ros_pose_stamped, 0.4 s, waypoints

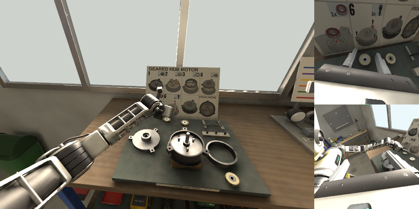R 296 -231 368, 21 96 -19, 96 -24 -13, 110. L 676 9 67, 69 -31 -66, -41 -91 0, 52. Base. Camera 130 9 441, 86 8 -51, 10 -100 0
right_pose: {position: {x: 0.2960, y: -0.2315, z: 0.3681}, orientation: {x: -0.633, y: -0.442, z: -0.466, w: 0.431}}
right_gripper: {position: 0.1100}
left_pose: {position: {x: 0.6761, y: 0.0091, z: 0.0669}, orientation: {x: 0.890, y: -0.192, z: 0.405, w: 0.089}}
left_gripper: {position: 0.0525}
base: {forward: 0.0000, left: 0.0000, turn_left: 0.000}

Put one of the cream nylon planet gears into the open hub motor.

left_pose: {position: {x: 0.6727, y: 0.0096, z: 0.0368}, orientation: {x: 0.890, y: -0.192, z: 0.405, w: 0.089}}
base: {forward: -0.0001, left: 0.0000, turn_left: 0.000}
